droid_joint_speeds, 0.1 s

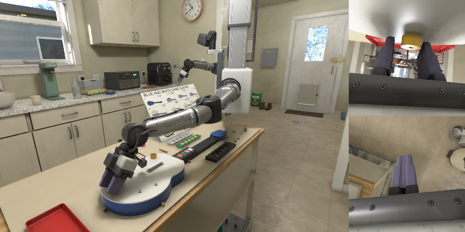R joints 135 72 -116 121 88 -76 -138, 480 -361 271, 52 2 -85, 10 -99 4, 0. L joints 69 82 -74 38 81 -50 19, 386 936 78, 31 50 -81, -85 52 0, 37. Torso joints 271. Base. Camera 54 1364 436, 26 -93 -27, -96 -26 -3

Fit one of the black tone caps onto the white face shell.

[0.00, 0.00, 0.00, -0.01, 0.00, 0.00, 0.00, 1.00, 0.03, -0.01, 0.01, -0.02, -0.02, -0.03, -0.01, 0.60, 0.000, 0.000, 0.000, 0.00]
